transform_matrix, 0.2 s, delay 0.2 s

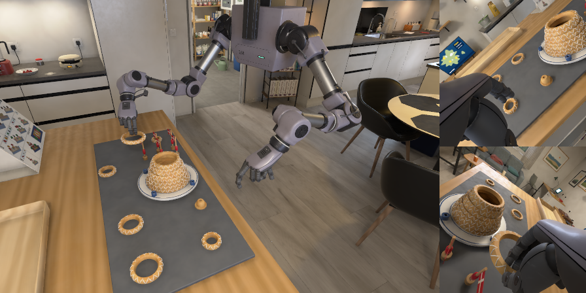R 606 -217 1014, 4 5 -100, 50 86 6, 8, tips 15 35 123, 21 57 125, 5 58 125, -12 42 56, -28 40 51. L 470 400 1035, 0 0 -100, -91 42 0, 96, tips 15 12 123, 26 -106 124, 5 -106 125, -11 -41 66, -27 -37 59. Base. Camera 1012 826 1583, -57 -63 -53, -75 66 1
right matrix: -0.863 0.503 0.035 0.606 0.505 0.862 0.049 -0.217 -0.006 0.061 -0.998 1.014; gripper: 0.008; thumb: 0.015 0.035 0.123; index: 0.021 0.057 0.125; middle: 0.005 0.058 0.125; ring: -0.012 0.042 0.056; little: -0.028 0.040 0.051
left matrix: -0.425 -0.905 -0.004 0.470 -0.905 0.425 0.001 0.400 0.001 0.004 -1.000 1.035; gripper: 0.096; thumb: 0.015 0.012 0.123; index: 0.026 -0.106 0.124; middle: 0.005 -0.106 0.125; ring: -0.011 -0.041 0.066; little: -0.027 -0.037 0.059
base: 0.000 0.000 0.000

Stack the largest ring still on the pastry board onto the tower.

right matrix: -0.989 0.147 0.013 0.600 0.148 0.987 0.060 -0.108 -0.004 0.061 -0.998 1.035; gripper: 0.000; thumb: 0.016 0.048 0.119; index: 0.021 0.051 0.123; middle: 0.005 0.052 0.122; ring: -0.011 0.041 0.057; little: -0.027 0.039 0.052
left matrix: -0.425 -0.905 -0.003 0.470 -0.905 0.425 0.000 0.400 0.001 0.003 -1.000 1.035; thumb: 0.015 0.013 0.122; index: 0.026 -0.106 0.125; ring: -0.012 -0.040 0.065; little: -0.027 -0.038 0.059
